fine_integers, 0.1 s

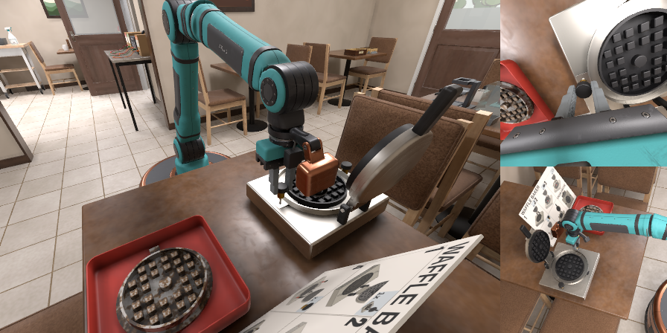R 813 32 870, 0 0 -100, 8 100 0, 28. Camera 1152 -236 1200, -74 40 -54, 49 87 -2
81261,3155,87029,-1259,-31365,-64,2823

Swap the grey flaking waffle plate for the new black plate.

81227,3095,86200,-1258,-31359,-64,2002
